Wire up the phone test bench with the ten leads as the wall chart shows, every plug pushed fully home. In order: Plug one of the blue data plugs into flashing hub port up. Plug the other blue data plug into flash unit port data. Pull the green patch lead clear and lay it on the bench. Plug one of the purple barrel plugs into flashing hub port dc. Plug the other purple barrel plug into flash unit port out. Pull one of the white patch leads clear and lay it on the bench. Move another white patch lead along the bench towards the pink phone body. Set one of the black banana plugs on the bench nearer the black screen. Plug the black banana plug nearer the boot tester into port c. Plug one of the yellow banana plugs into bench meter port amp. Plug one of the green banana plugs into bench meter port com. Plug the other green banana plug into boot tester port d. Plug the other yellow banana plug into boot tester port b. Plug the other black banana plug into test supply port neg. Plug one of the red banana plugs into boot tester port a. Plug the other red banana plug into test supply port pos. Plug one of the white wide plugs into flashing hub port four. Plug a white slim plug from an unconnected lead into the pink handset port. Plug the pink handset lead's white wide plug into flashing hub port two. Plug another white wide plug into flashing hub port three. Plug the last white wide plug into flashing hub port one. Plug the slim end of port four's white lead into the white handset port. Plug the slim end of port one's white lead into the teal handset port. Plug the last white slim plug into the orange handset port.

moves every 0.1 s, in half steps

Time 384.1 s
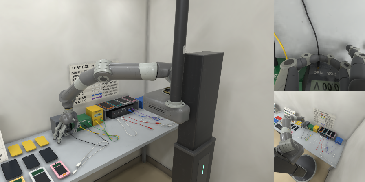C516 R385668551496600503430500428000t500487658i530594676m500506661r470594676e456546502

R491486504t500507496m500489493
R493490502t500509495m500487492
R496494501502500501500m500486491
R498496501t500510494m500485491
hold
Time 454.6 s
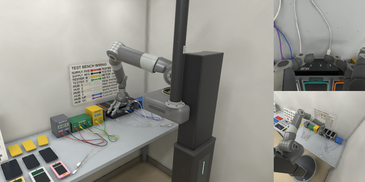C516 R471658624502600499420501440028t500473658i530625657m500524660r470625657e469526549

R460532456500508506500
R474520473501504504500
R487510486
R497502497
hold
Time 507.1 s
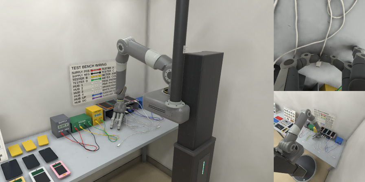C516 R469674607499600495469495405004t500487657i530608670m500515658r470608670e483517567

Rt500488501i500513491m500508502r500519485
Ri500511491r500508493
Ri500510491r500505495
Ri500505495
Ri500502498
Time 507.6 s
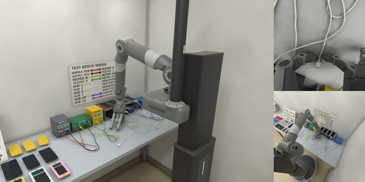C516 R469675606500600498469498405024t500475658i530625657m500522660r470622660e482518565

Rt500501500r500505496
Rt500501500
Rr500503497
R498498499
R497496497
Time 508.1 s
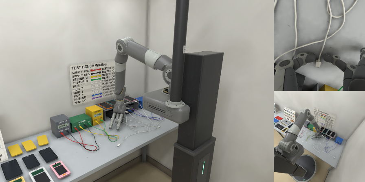C516 R468675607500600498469498405023t500476658i530625656m500522660r470625656e482518565

R495500495
R497506495
R499506498
hold
hold
R497492503495502486500i500499501m500498499r500499501
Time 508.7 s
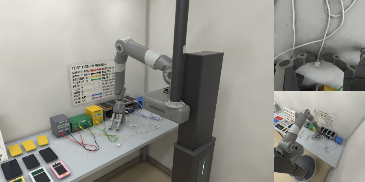C516 R468675606500600498469498405023t500476658i530625656m500522660r470625656e481518565

R498482508491506473500t500502499i500496503m500495498r500496504
R497486505493504480500t500504498i500493506m500493497r500493506
Rt500505498i500492506m500493497r500493506
R503500503501500498500t500500501i500503498m500501501r500503497
Ri500506495m500504503
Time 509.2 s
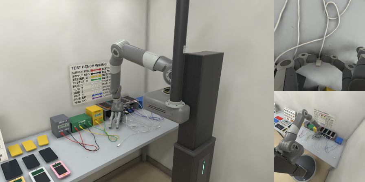C516 R468673607512599494466498406013t500480657i530619661m500515657r470620661e475523558

Rt500499501
Rt500504500m500497501
Rt500506500m500495500
Rm500495500
Rt500504500m500495500
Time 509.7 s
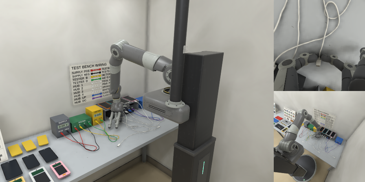C516 R468673607513599494467498406010t500482658i530624657m500515660r470625657e474523557

Rt500503500m500495500
Rt500503500m500495500
Rt500504500m500495500
Rt500504500
Rt500504500m500495500
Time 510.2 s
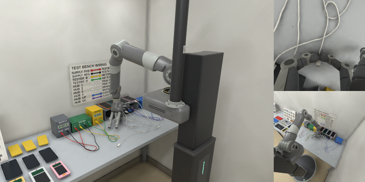C516 R468673607513599494467498406000t500487658i530624657m500509661r470625657e474523557

Rt500501499m500497499
Rt500503497i500496503m500494496r500496504
Rt500505497i500493506m500491495r500493506
R502498501t500505497i500492506r500493506
R502494501t500505497i500492506r500492506
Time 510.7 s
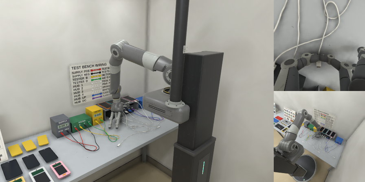C516 R468673607513599494467498406000t500487658i530618662m500507661r470619662e474523557

R500488500i500492506m500492495r500492506
R501482498i500492505r500492506
R500478500i500492505m500491495r500492505
R500476500t500506497i500492505r500492505
R500476500i500493504r500492505
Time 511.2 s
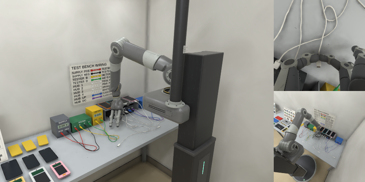C516 R468667607512599494466499406000t500487658i530606670m500507661r470607670e475519556

R500482500i500493504r500492504
R500488500i500493504r500495503
hold
Ri500495503r500497501
Rr500498500
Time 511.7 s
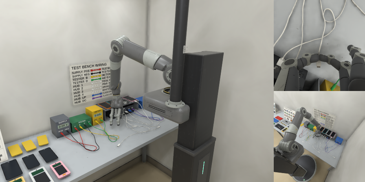C516 R468665607513599494466498406000t500488659i530597675m500507661r470599675e475516555

hold
R500500500500502500500t500507496m500489494r500498501
R498500506501508504500t500509494i500501499m500485490e509494513
R499500510502518509500t500510494
R501502513507536514500i500500499
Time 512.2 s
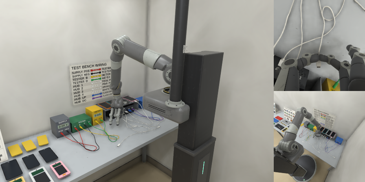C516 R468665608509599494460498408000t500488658i530596676m500507661r470596676e477515557

R500502515511548520500i500499500r500499500
R499500512513550520500m500484490
R499500512512544516500
R495504517508528510500
R491506529505514505500
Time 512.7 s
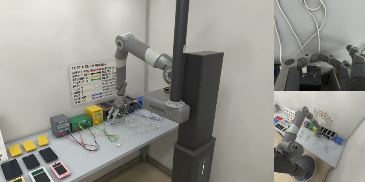C516 R467665612494600503428498430000t500488659i530595676m500507661r470595676e482511562

R490508532e504516516
R488508530e500522515
R491506518
hold
hold
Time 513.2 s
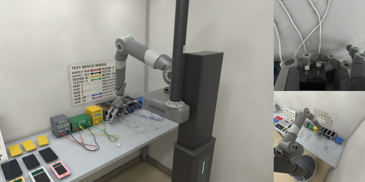C516 R464667618493600505426498433000t500488659i530595676m500507661r470595676e482515564

hold
R497502503499500502500i500500501
R494502509m500484489
R494502509
R497502505
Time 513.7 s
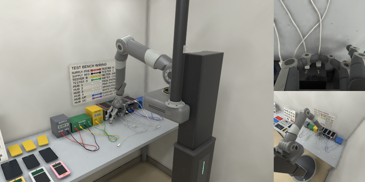C516 R463668620492600505426497433000t500488659i530595676m500507661r470595676e482516564

R497502503
R497502503
hold
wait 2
R500498500
R499498502
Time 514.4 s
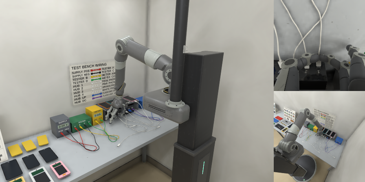C516 R462668620492600505426497433000t500488659i530595677m500507661r470595676e482517565

hold
R498502501
R497502503
R495498505
R492490506
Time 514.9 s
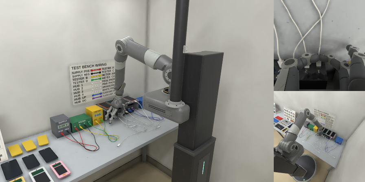C516 R462668621492600505426497433000t500488659i530595677m500507661r470595676e481517564

R492486508
R492488508
hold
Rm500483489
hold
hold
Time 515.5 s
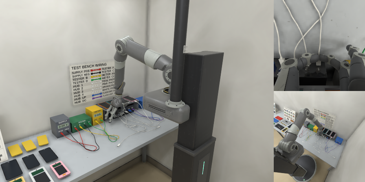C516 R462667621493600504426497433000t500488659i530595677m500507661r470595676e481517564

R489496510506492502500
R484498512511482499500
R481496516511480497500
R479496515511480497500
R477492517
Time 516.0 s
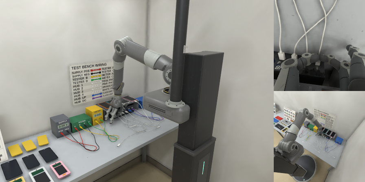C516 R461667622495599509436504424000t500488659i530595677m500507661r470595676e479517562

R472490522
R469492525503498503500
R466490528
hold
hold
R463490530
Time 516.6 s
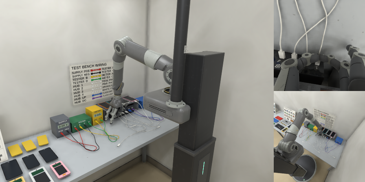C516 R461667622495599510436504423000t500488659i530595677m500507661r470595676e479518561

R463490532
R460490533
R460490535
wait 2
R478490515t500509494i500503498m500486491r500503499
R492490498t500500496i500514492m500498495r500514493
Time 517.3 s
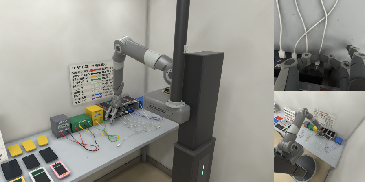C516 R461667622494599511436505423000t500487659i530597675m500507661r470597675e479517561

R495490495t500490499i500520489m500512498r500521488
R497492497t500487499i500521487m500518500
R501496496t500488499i500515489m500516502r500516489
R505498497r500511491
R511488490t500497500i500505495r500506495
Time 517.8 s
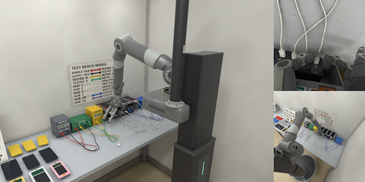C516 R461665621493599511437505423027t500473658i530621660m500524660r470622659e480514561

R520474478i500504496r500505496e516464496
R540464465500502500500i500504496r500502498e526446494
R562458452498508499500e534434490
R579462444498520499500e536434489
R587470442496532499500e537442491
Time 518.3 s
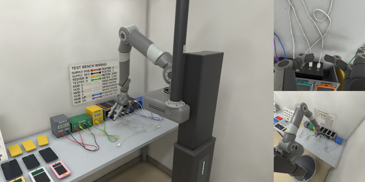C516 R476655609494599512429504430028t500473658i530621660m500524660r470624657e488499559

R594476448497540497500e540452498
R598480457497542497500e544458505
R604484473494542498500e551468519
R608490489494542500500i500505496e556478531
R609496503496542501500e556486537
